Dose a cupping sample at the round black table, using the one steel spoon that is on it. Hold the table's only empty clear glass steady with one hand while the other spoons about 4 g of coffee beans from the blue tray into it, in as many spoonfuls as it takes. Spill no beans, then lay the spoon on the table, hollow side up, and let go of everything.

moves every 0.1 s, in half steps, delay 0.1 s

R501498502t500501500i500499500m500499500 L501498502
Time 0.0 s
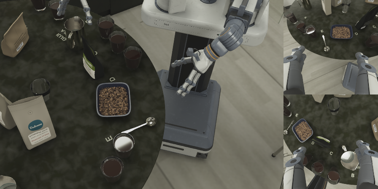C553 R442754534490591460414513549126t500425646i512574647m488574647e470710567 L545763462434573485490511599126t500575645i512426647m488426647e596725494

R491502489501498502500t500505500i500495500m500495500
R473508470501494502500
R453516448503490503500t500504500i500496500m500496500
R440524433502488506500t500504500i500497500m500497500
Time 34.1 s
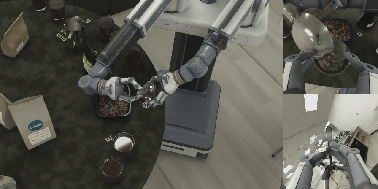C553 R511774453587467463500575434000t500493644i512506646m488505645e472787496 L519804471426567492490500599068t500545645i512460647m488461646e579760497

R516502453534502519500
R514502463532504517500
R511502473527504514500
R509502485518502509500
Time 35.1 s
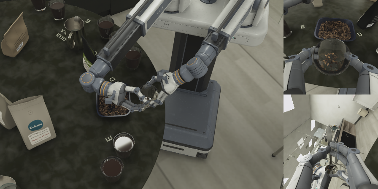C553 R514776442589492456487589457000t500493644i512506646m488505645e474776490 L519804471426567492490500599068t500545645i512460647m488461646e579760497

R512500490517496505500
R519502485526494507500
R522504482532494510500
R525506483536494512500
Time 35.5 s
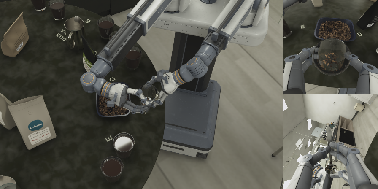C553 R517777439591503459484594471000t500493644i512506646m488505645e475771486 L519804471426567492490500599068t500545645i512460647m488461646e579760497

R526510484537496514500
R524514488537498514500
R522514489537498514500
R521516491538498515500
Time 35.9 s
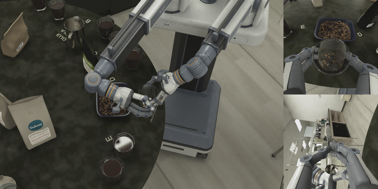C553 R522780436591521464475597495000t500493644i512506646m488505645e479765480 L519804471426567492490500599068t500545645i512460647m488461646e579760497

R519518492537500517500
R517518496535502518500
R517520499535504518500
R513520500535506521500
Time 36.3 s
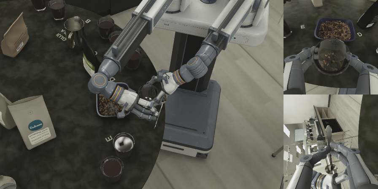C553 R525785435587540471464591520000t500493644i512506646m488505645e484759476 L519804471426567492490500599068t500545645i512460647m488461646e579760497

R513520500535506521500
R508520501532508520500
R507522502532508520500
R504520505531510522500
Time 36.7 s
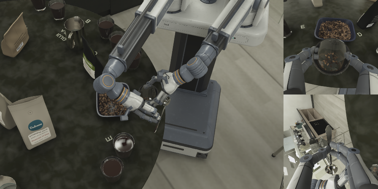C553 R527790435580556477455580539000t500493644i512506646m488505645e488755473 L519804471426567492490500599068t500545645i512460647m488461646e579760497

R501520504532512523500
R499520506530514524500
R497520505529514526500
R494518505526514525500
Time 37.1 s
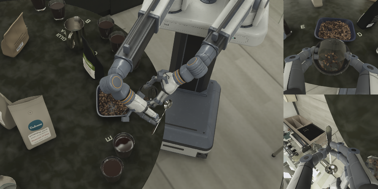C553 R526795436568572484448562559000t500493644i512506646m488505645e493751469 L519804471426567492490500599068t500545645i512460647m488461646e579760497

R491516505526516525500
R487514506524518527500
R485514507523518528500
R481514508521518529500
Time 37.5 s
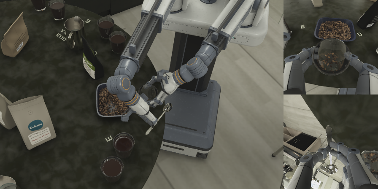C553 R523800437550586492446538575000t500493644i512506646m488505645e501748466 L519804471426567492490500599068t500545645i512460647m488461646e579760497

R478514508518518529500
R474514509517518530500
R468514511517518533500
R460516512515516534500
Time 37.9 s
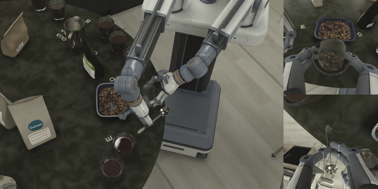C553 R517803438530595498451517585000t500493644i512506646m488505645e506746464 L519804471426567492490500599068t500545645i512460647m488461646e579760497

R454518510512514534500
R450526502507512533500 Lt500478498i500519496
R451532494504510530500
R471536493
